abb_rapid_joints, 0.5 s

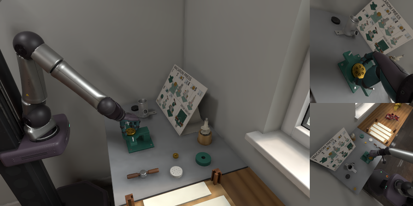R joints 38 21 13 118 54 32 -101, 471 -86 90, 0 0 -100, 86 51 0, 46, tips 15 17 124, 24 78 125, 6 78 125, -10 43 56, -22 42 51. Torso joints 613. Base. Camera 403 -882 700, 22 84 -50, 96 -28 -5
MoveAbsJ [37.6,20.7,13.3,117.6,54.1,31.9,-100.8], vmax, fine, tool0;
g_MoveTo 46.3;
Set_thumb [15.1,16.7,124.3];
Set_index [23.7,78.5,125.3];
Set_middle [5.9,77.6,125.1];
Set_ring [-10.3,43.0,55.6];
Set_little [-22.1,42.3,50.6];
Set_torso [612.8];
Set_base [0.0,0.0,0.0];

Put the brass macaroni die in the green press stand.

MoveAbsJ [37.6,20.6,13.3,117.6,54.1,32.0,-100.8], vmax, fine, tool0;
g_MoveTo 62.5;
Set_thumb [14.9,8.7,124.5];
Set_index [23.8,85.0,125.3];
Set_middle [5.8,85.8,125.2];
Set_ring [-10.3,41.5,59.6];
Set_little [-22.1,40.8,52.6];
Set_base [-0.2,-0.2,0.0];
